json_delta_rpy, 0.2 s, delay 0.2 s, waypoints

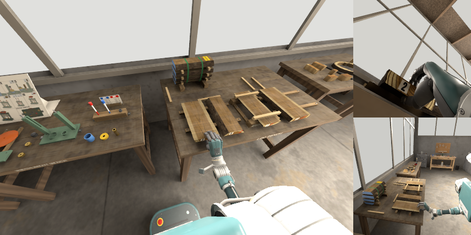R 442 -286 59, 99 -4 -14, 14 1 99, 23, tips 18 7 124, 21 45 116, 5 46 112, -10 40 66, -21 39 60. Base. Head -15 50. Camera 126 -24 649, 62 -16 -77, -26 -97 0

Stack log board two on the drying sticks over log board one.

{"arm": {"position": {"x": 0.0, "y": 0.0, "z": 15.0}, "rotation": {"roll": 0.2, "pitch": 0.1, "yaw": 0.0}, "grip": 0.08, "thumb": {"thumb_x": -1.1, "thumb_y": 38.0, "thumb_z": -6.0}, "index": {"index_x": 1.0, "index_y": 8.0, "index_z": 6.0}, "middle": {"middle_x": 0.9, "middle_y": 8.9, "middle_z": 9.7}, "ring": {"ring_x": 0.0, "ring_y": 0.0, "ring_z": -3.0}, "little": {"little_x": 0.0, "little_y": 0.0, "little_z": -3.0}}, "base": {"forward": 0.0, "left": -0.5, "turn_left": 0.0}, "head": {"pan": 0.1, "tilt": 0.0}}
